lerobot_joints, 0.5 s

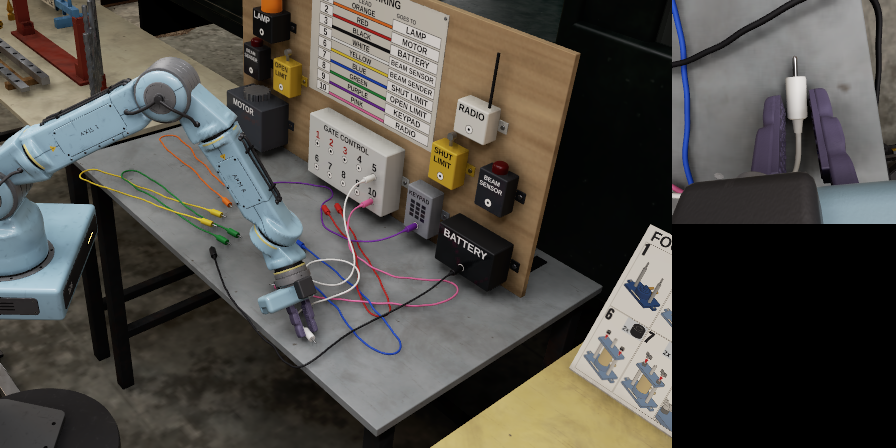R joints 4 53 -8 96 -84 24 113, 667 -180 16, 35 -49 -80, -81 -59 1, 17. Torso joints 497. Base. Camera 623 -1336 1004, 6 84 -55, 100 -4 5
{"j1.pos": 3.8, "j2.pos": 52.7, "j3.pos": -7.8, "j4.pos": 96.4, "j5.pos": -83.9, "j6.pos": 24.0, "j7.pos": 112.9, "grip.pos": 24, "t1.pos": 497.1, "forward.pos": 0.0, "left.pos": 0.0, "turn_left.pos": 0.0}

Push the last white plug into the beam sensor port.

{"j1.pos": 1.8, "j2.pos": 52.1, "j3.pos": -9.2, "j4.pos": 98.3, "j5.pos": -86.1, "j6.pos": 23.5, "j7.pos": 116.6, "grip.pos": 24, "t1.pos": 497.1, "forward.pos": 0.0, "left.pos": 0.0, "turn_left.pos": 0.0}
